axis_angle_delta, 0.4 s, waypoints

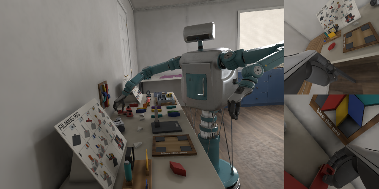R 589 -415 43, 0 0 -100, 91 -42 0, 22, tips 15 27 124, 24 63 126, 6 64 125. L 407 482 154, 0 1 -100, -100 -1 0, 0, tips 14 -44 124, 24 -51 125, 6 -53 125. Base. Camera 1180 965 454, -50 -84 -19, -85 52 -8

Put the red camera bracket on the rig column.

right position: -0.3 3.1 6.8; rotation: 0.81 0.06 0.58 0.1; gripper: 0.7; thumb: 0.4 3.3 -1.3; index: -0.3 -1.8 -0.6; middle: -0.1 -1.4 -0.6
left position: 0.0 0.0 0.0; thumb: 0.1 -0.2 -0.1; index: 0.0 0.2 0.0; middle: 0.0 0.1 0.0
base: 0.0 0.0 0.0
